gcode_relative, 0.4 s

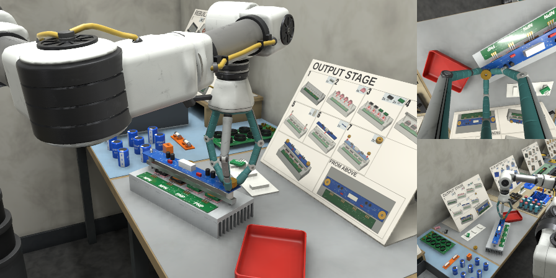R 402 -448 878, 0 0 -100, 76 65 0, 21, tips 0 -18 199, 13 9 200, -15 7 199. Base. Camera -59 -1003 1246, 55 75 -36, 80 -59 0

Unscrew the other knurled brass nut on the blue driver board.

G91 G1 X-0.7 Y0.4 Z0.1 A0.2 B0.0 C51.2 S6.3
M100 (index) 1.1 -1.0 -0.5
M100 (middle) 0.4 1.0 -0.2
